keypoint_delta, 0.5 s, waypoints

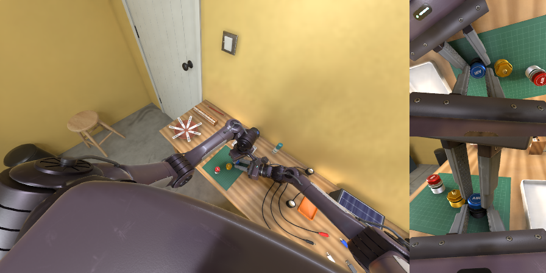R 186 718 309, -81 39 44, 48 0 88, 31. L 176 689 315, 0 100 0, -90 0 -43, 27. Base. Camera 734, 0 82 57, 100 0 0

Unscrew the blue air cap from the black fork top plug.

R499500500515500527486500474 L501500500485500493512500506 B500500500
